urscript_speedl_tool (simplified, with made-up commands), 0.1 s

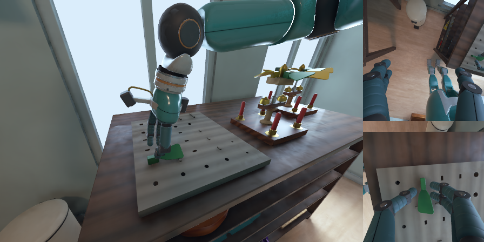R -61 183 245, -26 96 6, -34 -15 93, 26, tips 0 -22 145, 12 21 147, -12 21 146. L -409 -104 67, 0 100 0, 82 0 57, 126, tips 0 75 145, 12 -74 147, -12 -74 147. Base. Head -35 25. Camera 254, 0 42 91, 100 0 0

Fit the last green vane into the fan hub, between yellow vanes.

right: speedl(in_tool([-0.002, -0.007, 0.093, 0.00, 0.00, 0.00]), a=5)
right: rq_move(218)
right: set_thumb([0.000, 0.020, 0.005])
right: set_index([0.000, -0.026, 0.000])
right: set_middle([0.000, -0.020, 0.005])
left: speedl(in_tool([0.000, 0.000, 0.000, 0.00, 0.00, 0.00]), a=5)
left: rq_move(0)
left: set_thumb([0.000, 0.000, 0.000])
left: set_index([0.000, 0.000, 0.000])
left: set_middle([0.000, 0.000, 0.000])
set_base([0.000, 0.000, 0.00])
set_head([0.00, 0.00])
